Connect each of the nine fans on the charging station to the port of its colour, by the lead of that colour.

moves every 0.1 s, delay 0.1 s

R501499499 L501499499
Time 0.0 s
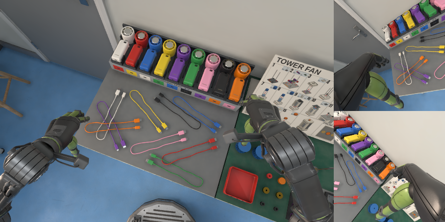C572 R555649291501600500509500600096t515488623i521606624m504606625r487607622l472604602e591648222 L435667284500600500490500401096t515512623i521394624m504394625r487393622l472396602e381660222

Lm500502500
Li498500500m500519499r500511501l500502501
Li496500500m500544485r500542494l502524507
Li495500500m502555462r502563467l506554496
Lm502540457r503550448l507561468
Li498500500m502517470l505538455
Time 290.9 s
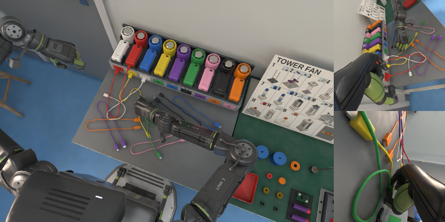C572 R475735339501564576400501500000t517536606i518556608m507544570r490540562l479539556e563678270 L413682352500600500400501507026t516481606i516425607m506456574r490460566l479461559e346652300

R500480498t501505498i502494497m500500497r500500497l500500498
R500487498t501503498i501495497m500500497l500500498
R500494499m500500497r500501497l500500498
Rm500500497l500501498
Rm500500497r500501498
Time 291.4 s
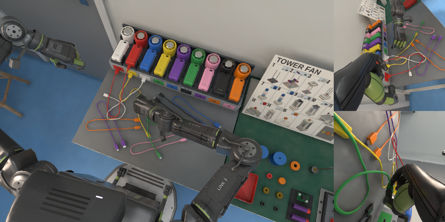C572 R475729339501564577400502500000t518536606i519556608m507544565r490540558l479539553e563673271 L413682352501600500400501507026t516481606i516425607m506456574r490460566l479461559e345652300

R500500499
R498507499t500503499i501496498m500501499r500501499l500501499
R496515499i501497498r499502499
R497517499m500501501r499502500l500501500
R498514499t500502499i500498499m500500501r500501500
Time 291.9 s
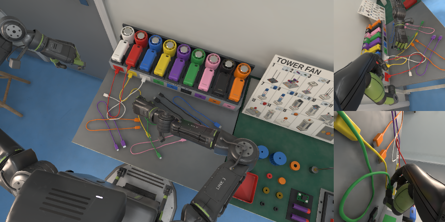C572 R474735339501564576400502500000t518536606i519556608m507545564r490542557l478541551e562678271 L413682352501600500400501507026t516481606i516425607m506456574r490460566l479461559e345652300

R499508498t500501500i500499500r500499500
Rt500499500i500501500m500500499
Rt500497500i500503500m500500499r500499500l500499500
Rt500495501i499504500
hold
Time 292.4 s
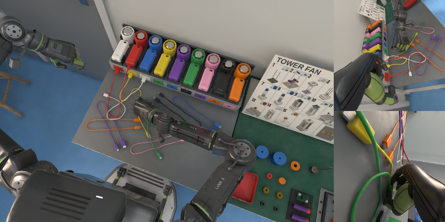C572 R473737339501564577400502500003t518532606i519557607m507545563r490541557l478540552e561681271 L413682352501600500400501507026t516481606i516425607m506456574r490460566l479461559e345652300

Rt500499500i499504501
Rt500501499i500503500
hold
R500496499
R500492499i500503501m500500501e499492503
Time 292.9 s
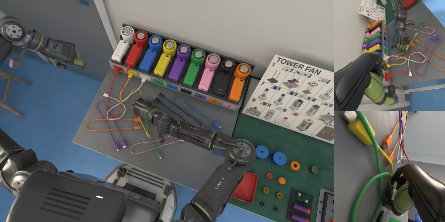C572 R473737339501564577400502500006t518532605i518561607m507544563r490541557l478540552e561680271 L413682352501600500400501507026t516481606i516425607m506456574r490460566l479461559e345652300

R500488499m500499505r500500503l501499503e500488503
R500488499t500504501i500496500m500499511r500499509l501499508e501488502
R499491500t500501500i500498499r500499508l501499507
R498494501t500502501i500497500
R498496501t500500499i500499500
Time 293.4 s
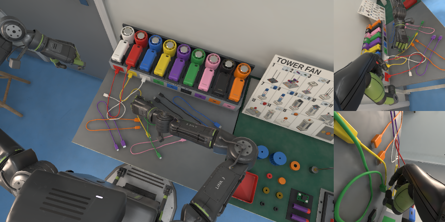C572 R472732339501564577400502500003t518534606i518560607m507543574r490540565l479539559e561675272 L413682352501600500400501507026t516481606i516425607m506456574r490460566l479461559e345652300

Rt500502499i500496499m500500498r500500499l500501499
Rt500499500i500499500m499500500r500500501l500500501
Rt500501500i500497499m500500499r500500499l500500499
Rt500503501i500496501m500500501r500500501l500500501
hold
Rt500503500i501496500
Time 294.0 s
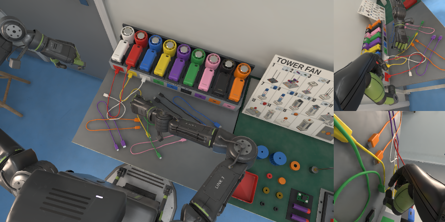C572 R472732339501564577400502500000t518536606i519556608m507543573r490540566l478539559e561675272 L413682352501600500400501507026t516481606i516425607m506456574r490460566l479461559e345652300

Rt500503500i501496499
hold
Rt500503500i500498500
Rt500504500
Rt500500499
Rt500502498i500497498m500500498r500500498l501500498
Rm500500497r500500497l501500497
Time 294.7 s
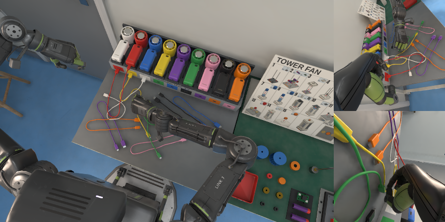C572 R472732339501564577400502500000t517540606i519552608m507543573r490540566l479539559e561675272 L413682352501600500400501507026t516481606i516425607m506456574r490460566l479461559e345652300

R501499499500500501500i501497498m500500497r500500497
R501500499501500506500m500500497r500500497l500500498
R501501499501500512500r500501498l500501498
R501501499501500509500m500500498r500501498
R501502499
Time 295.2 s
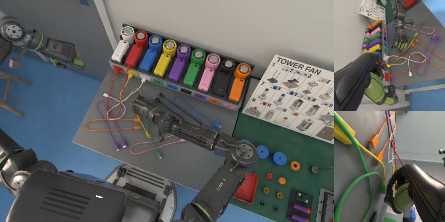C572 R472732339494564577401490500000t517540606i520551607m507543569r490541561l479540556e563682268 L413682352501600500400501507026t516481606i516425607m506456574r490460566l479461559e345652300

R500502499500500501500
hold
R503500499
R506500498
R508500499i500498499
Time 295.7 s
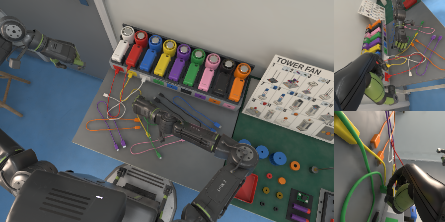C572 R473733339493563577401489500000t516540605i520551608m507543568r490541561l479540555e564683267 L413682352501600500400501507026t516481606i516425607m506456574r490460566l479461559e345652300

R509501499t501504499i500495498
R509502499t502506498i501493497m500501498r500501498l500500498
R508504499m500500497r500500497
R506505499m500500497r500500497l500501498
R504503499m500500497r500501497l500501498
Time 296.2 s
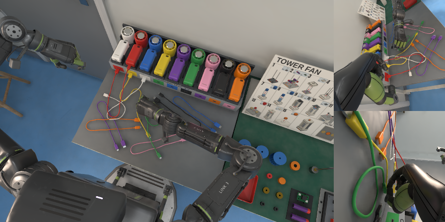C572 R476734339493564577401489500000t517541606i520550608m507544566r490541558l478541553e566682266 L413682352501600500400501507026t516481606i516425607m506456574r490460566l479461559e345652300

R503501499m500501498l500501498
R503501499m500501498
Rt501506497r499501499
hold
hold
Rt501504498i499496497m500501499r500501499l500501499
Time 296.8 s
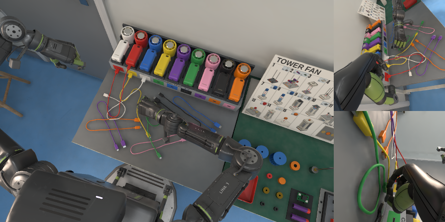C572 R477734339493563577401489500000t517541606i521550608m507545563r490543556l478542551e566682265 L413682352501600500400501507026t516481606i516425607m506456574r490460566l479461559e345652300

R501501499t501501499i500499498l500500499
R499500499500500498500t501498500i500502499m500499502r500499502l501499501
R497499499500501496500t501493501i500508500m500498506r500497506l501497504
R495499499500501495500t501490502i499512501m500498509r500498505l500499506
R495498499500502494500t500492501i498511501m500500506r500499508l500499507
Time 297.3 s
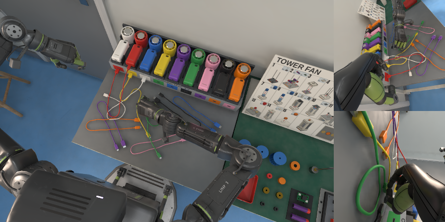C572 R476735339497564577400494501001t517535606i519558608m507543568r490541560l478540554e565681267 L413682352501600500400501507026t516481606i516425607m506456574r490460566l479461559e345652300

R496498498500502494500t500494500m499500506
R497499498500501495500i499501500l501499503
R498499499t500499500m500500503r500500501
Rt500501500
hold
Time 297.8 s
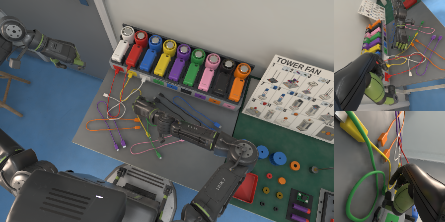C572 R475735339503564577400501503008t517530606i518564608m506543574r490541566l479539560e563679270 L413682352501600500400501507026t516481606i516425607m506456574r490460566l479461559e345652300

hold
hold
hold
R502500498500500501500
R503501497500500502500
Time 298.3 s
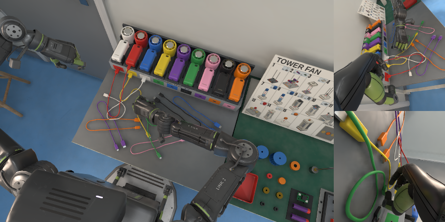C572 R475735339503564577400501503008t517531606i518563608m506543574r490540566l479539560e563679270 L413682352501600500400501507026t516481606i516425607m506456574r490460566l479461559e345652300

R503502498t500501500
R503504498
R502505499t501500501
R502506499
R501507499t503499503
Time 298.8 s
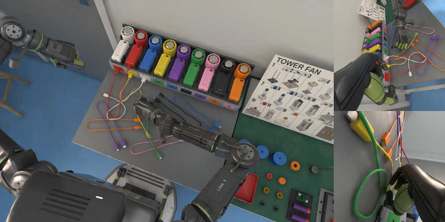C572 R476736339502564577400499503006t515533605i518563608m506543574r490540566l479539560e564681269 L413682352501600500400501507026t516481606i516425607m506456574r490460566l479461559e345652300

R501509499t504502502i501495500
Rt504502502
Ri500495500
Rt505502503i500499500
hold
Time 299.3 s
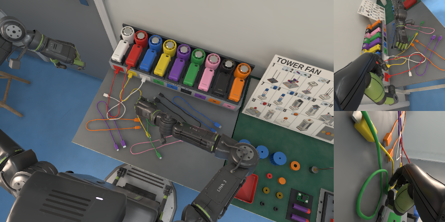C572 R476736338502564577400499503001t513535603i518559608m506543574r490540566l479539560e563681268 L413682352501600500400501507026t516481606i516425607m506456574r490460566l479461559e345652300

Rt505501503
Rt505498502i500497498
Rt505501500i501493496m500500497r500500498l500500498
Rt506505499i502490495r500500497l501500497
Rt506506499m500500497r500500497
R502505498i502491496m500500497r500500497l501501497
R503497498t505504501i501491496m500500497r500500497
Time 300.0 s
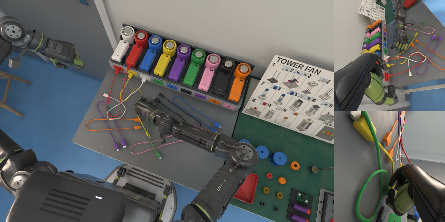C572 R475736339501564577400499502000t514540601i519555607m507543571r490540563l479539557e563681269 L412682352501600500400501507026t516481606i516425607m506456574r490460566l479461559e345652300

R504489498t504503501m500500497r500500497l500500498
R502482499t503504500i501493496m500500497r500500497l500500498
R500480499t502503500i501496499m500500497l500500498
R500487499t501500503i500500502m500500507r500500506l500499505
Rt500501503l500499506
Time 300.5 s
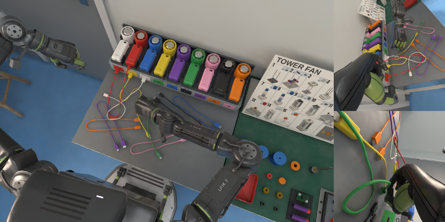C572 R476730339502564577400499503000t517541604i520551606m507543566r490540559l479540553e564675269 L413682352501600500400501507026t516481606i516425607m506456574r490460566l479461559e345652300

R500499499t500502502
Rt501500500i500498498
Rt501504498i501493496m500500498r500500499l500501499
Rt502507496i502490494m500500497r500500497l501500497
Rt501504498i501493496m500500497l501501497
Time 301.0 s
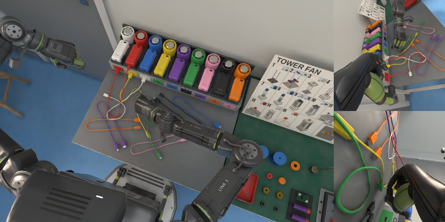C572 R476729339502564577400499503000t517541605i519551608m507543573r490540565l478539559e564675269 L413682352501600500400501507026t516481606i516425607m506456574r490460566l479461559e345652300

Rt501501500i501497499m500500497r500500497l501501497
Rt501500500i501498499m500500497r500500497l500500498
R499501499500503503500m500500497l500500498
R496504499501507506500i500498498r500501498
R496505500501509506500
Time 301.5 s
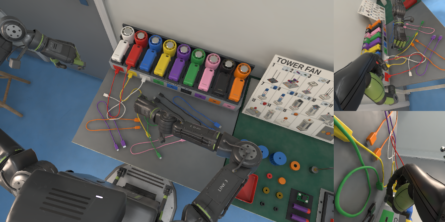C572 R475731339503564577400495508000t517540606i520551608m507543568r490540560l479540554e564681268 L413682352501600500400501507026t516481606i516425607m506456574r490460566l479461559e345652300

R497504500501508506500r500501500
R498503499501505504500
R500503499t500500499l500500501
R500502499i501499498
R501501499i501499499
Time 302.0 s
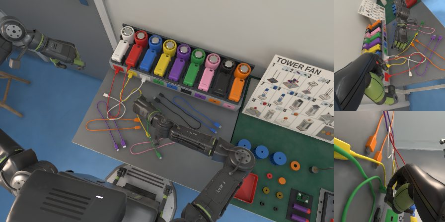C572 R474733339505564577402489516000t517540605i519551608m507543568r490541560l479540555e563690266 L413682352501600500400501507026t516481606i516425607m506456574r490460566l479461559e345652300

R503500498
R506499498
R508500498t501501500i500498499
R508500498t501503500i500496498
R507502498t501504499i500495497m500501498r499501498l500501498
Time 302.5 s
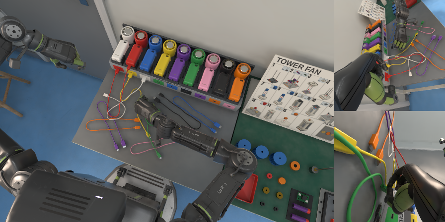C572 R477733338505564577402489516000t517540605i520552608m507543568r490541560l478540555e565689264 L413682352501600500400501507026t516481606i516425607m506456574r490460566l479461559e345652300

R507503498t502505499i501494497m500500497
R506504498t502506498r500501497l501501498
R505505498i501494497m500501497l500501498
R503503499i500494497r500501498
hold
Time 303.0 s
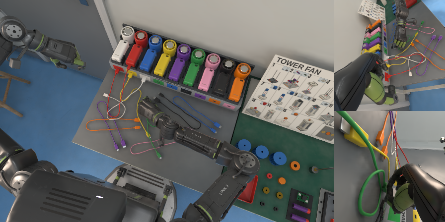C572 R479735338505564577402489516000t517541605i519551608m507545563r490543557l478542552e566690262 L413683352501600500400501507026t516481606i516425607m506456574r490460566l479461559e345652300

R499501501l500500499
R497501504i501494496
R495501505
R495501505
R497500503t501501500i501499499m500500499r500500499
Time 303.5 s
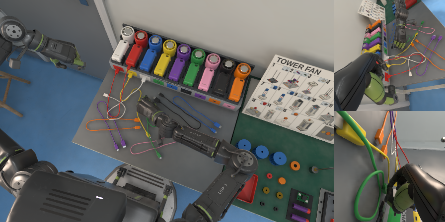C572 R477735340505564577402489516000t517541605i519551607m507545563r490543556l478542551e564690265 L413682352501600500400501507026t516481606i516425607m506456574r490460566l479461559e345652300

Rt501500500m500500501r500499500l500500501
R500497499t501497501i500503500m500500502r500499502
R500495499t500490502i499511501m499499506r500499504l501497503
R499495498499500497500t500486502i498516500m499497508r500498508l501498507
R498496497499500493500t500488500i498514500m500499508r500499505l501499504
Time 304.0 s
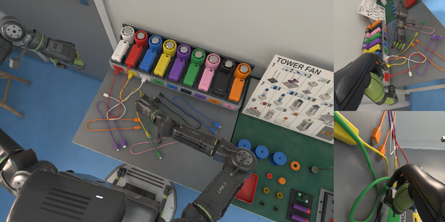C572 R477734340507564576402491516005t517532607i519561608m506543569r490541560l478539555e564688266 L413682352500600500400501507026t516481606i516425607m506456574r490460566l479461559e345652300

R497496496499500492500m500500506l500500503
R497497496499500493500t500498499i499502500r500500502l500500502
R499498497499500496500
Rt500501500i500499500r500500502
Rl501500501
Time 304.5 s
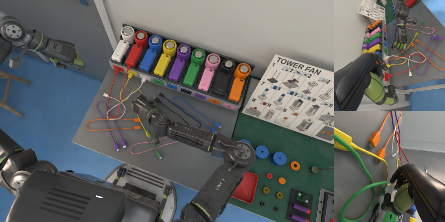C572 R476733339513564575401501516015t517526606i517568608m506543574r490541565l478539559e562683270 L413682352501600500400501507026t516481606i516425607m506456574r490460566l479461559e345652300

Rr500500501
R500499499500499499500
R502499498494498498500
R504499498488496496500
R505499497484494495500e490448516
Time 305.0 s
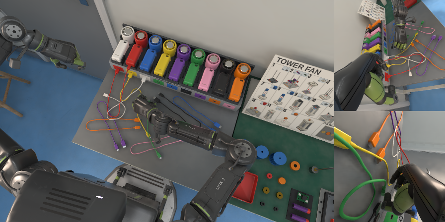C572 R477733339513571570401506512014t517526606i517568608m506543574r490541566l479539559e561675272 L413682352501600500400501507026t516481606i516425607m506456574r490460566l479461559e345652300

R506499497483494495500e484441516 Le500501500
R505501499486496496500
R503507500492498498500
R502508500t500504500i500495500
R501504499
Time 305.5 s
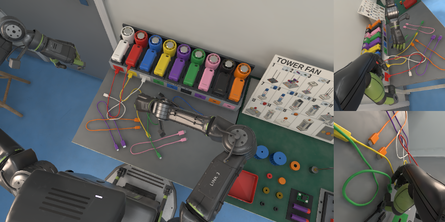C572 R479736338514582555401514503013t517527606i517567608m506543574r490541566l479539559e555658278 L413683352501600500400501507026t516481606i516425607m506456574r490460566l479461559e345652300

Rt500504500i501495500
Ri501495500
Rt500502500i501495500
Rt500498500i500495500
Rt500496500i500495500
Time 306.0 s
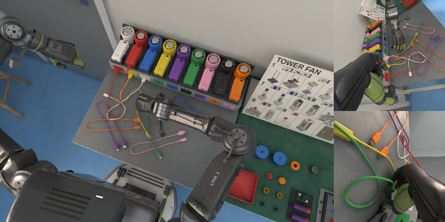C572 R479737338514582555401514503005t517531606i518559608m506543574r490541566l479539559e555658278 L413682352501600500400501507026t516481606i516425607m506456574r490460566l479461559e345652300

Ri500495500
Ri501495499
Rt500501500i500499499
Rt500505499i500497498m500500499r500500499l500500499
Rt500504500i500497500m500501500r500499500l500500501
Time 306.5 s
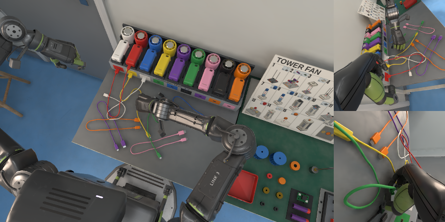C572 R479737338513582555401514503004t517530606i519554607m506543574r490541566l479539559e555658278 L413682352501600500400501507026t516481606i516425607m506456574r490460566l479461559e345652300

Rt500505500
Rt500504501m500500501r500500501l500500501
Rt500505500
Rt500505500
Rt500505500
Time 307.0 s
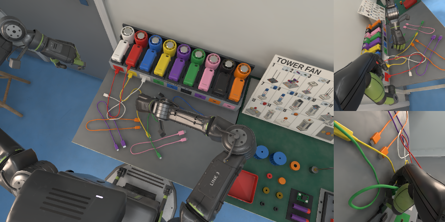C572 R479737338514582555401514503000t518537607i519552608m506543574r490540566l479539560e555658278 L413682352501600500400501507026t516481606i516425607m506456574r490460566l479461559e345652300

Rt500505500i501496499
Rt500505500
Rt500505499
Rt500506499
hold
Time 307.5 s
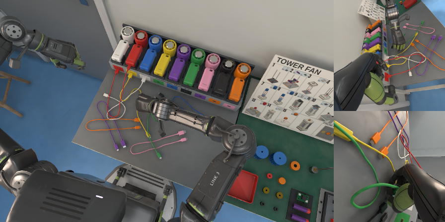C572 R479737338514582555401514503000t517540608i520551609m506543575r490540566l479539560e555658278 L413682352501600500400501507026t516481606i516425607m506456574r490460566l479461559e345652300

Rt500506499
Rt501504497i500496497m500500499l500500499
Rt502508495i501493495m500500497r500500497l500500498
Rt502511492i502489492l501500497
Rm500500497r500500497
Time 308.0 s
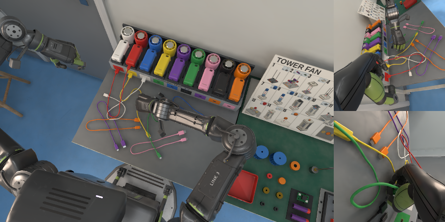C572 R479737338514582555401514503000t517542607i520551608m506543572r490540564l479539558e555658278 L413682352501600500400501507026t516481606i516425607m506456574r490460566l479461559e345652300

Rt502511493m500500497r500500497l501501497
Rm500500497r500500497
Rm500500497r500500497l500500498
Rm500500497r500500497l500500498
Rm500500497l500500498
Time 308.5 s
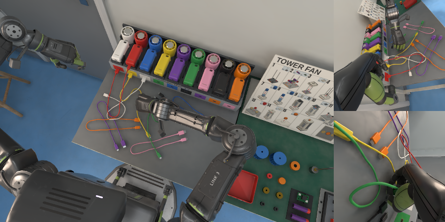C572 R479737338514582555401514503000t517542607i519551608m506544568r490540560l479540554e555658278 L413682352501600500400501507026t516481606i516425607m506456574r490460566l479461559e345652300

Rm500500497r500501497l500501498
Rm500500497l500501498
Rl500501498
Rm500501498r499501499
Rl500501499
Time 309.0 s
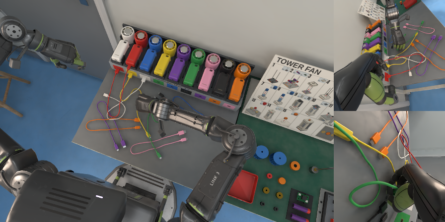C572 R479737338514582555401514503000t517542607i519551608m506544564r490541557l478541551e555658278 L413682352501600500400501507026t516481606i516425607m506456574r490460566l479461559e345652300

Rm500501499r499501499
Rr500502499
hold
hold
hold
hold
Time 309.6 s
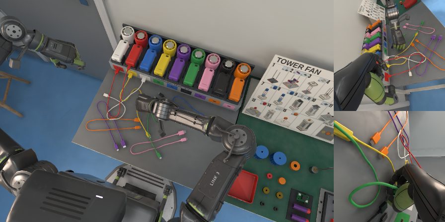C572 R479737338514582555401514503000t517542607i519551608m506545563r490543556l478542551e555658278 L413682352501600500400501507026t516481606i516425607m506456574r490460566l479461559e345652300

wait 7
R501494499
R501486498
R500480498
R500479499
R500484499t502510494i502490494
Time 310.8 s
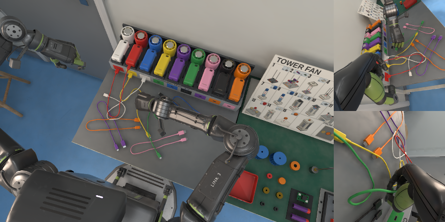C572 R479730338514582555401514503000t517542607i519551608m506545563r490543556l478542551e555653277 L413682352501600500400501507026t516481606i516425607m506456574r490460566l479461559e345652300

R500492499i502490493
Rt502511493i502489493
hold
hold
hold
hold
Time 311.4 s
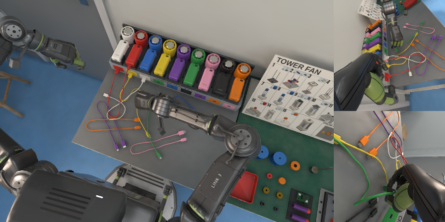C572 R479728338514582555401514503000t517542607i520551608m506545563r490543556l478542551e555652276 L413682352501600500400501507026t516481606i516425607m506456574r490460566l479461559e345652300

hold
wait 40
R501505496505499504500
R500511493511497508500
R500513491512497509500
R500513492510498508500
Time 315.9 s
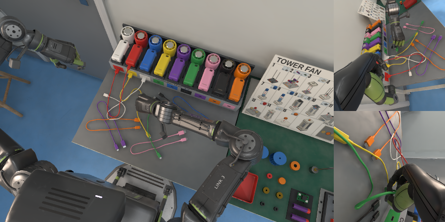C572 R478732336504576565400504501000t517542607i520551608m506545563r490543556l478542551e562665272 L413682352501600500400501507026t516481606i516425607m506456574r490460566l479461559e345652300

R500512494507499504500
R499510495i502490493
Rt501504496i500497496m500499502r500499502l500499501
R500501499t501492500i499510499m500499506r500499504l501499503
R501499499500500501500t500483500i498519500m500498508r500496507l501497506
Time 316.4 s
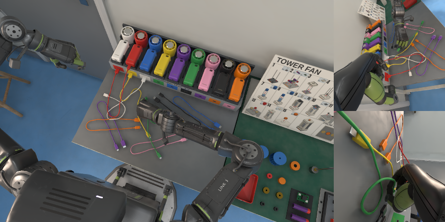C572 R478736335501572569400501501000t517541606i519553607m506544565r490542558l478541552e565675269 L413682352501600500400501507026t516481606i516425607m506456574r490460566l479461559e345652300

R501499499t500482502i498518501m500500508r500498507l501498507
Rm500500506r500499505
Rt500495499r500501503
Rr500500502l500500501
hold
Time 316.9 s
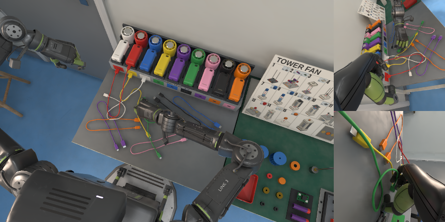C572 R478736335500572569400500501019t517523607i517571608m506543574r490540566l479539559e565675269 L413682352501600500400501507026t516481606i516425607m506456574r490460566l479461559e345652300

hold
R500498499
R500492500
R500486501
R500483501
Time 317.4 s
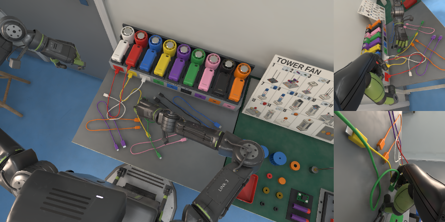C572 R478733336500572569400500501019t517523606i517571608m506543574r490540566l479539559e565672269 L413682352501600500400501507026t516481606i516425607m506456574r490460566l479461559e345652300

R499484501
R499484501
R500486501
R500491500
hold
